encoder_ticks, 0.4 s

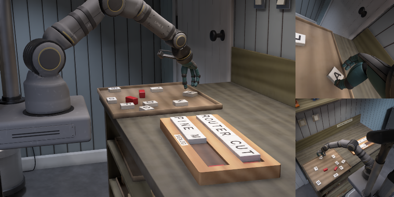R joints -17 47 9 76 7 22 -22, 589 272 50, 0 0 -100, 79 61 0, 41, tips 13 13 104, 18 66 106, 3 66 105. Torso joints 518. Base. Camera 99 -1239 369, 20 95 -23, 98 -21 -3
1851,2579,2154,2911,2131,2300,1798,41,13,13,104,18,66,106,3,66,105,518,0,0,2048

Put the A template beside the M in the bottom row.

1853,2601,2157,2909,2131,2281,1793,41,13,14,105,18,67,106,3,67,105,518,0,0,2048
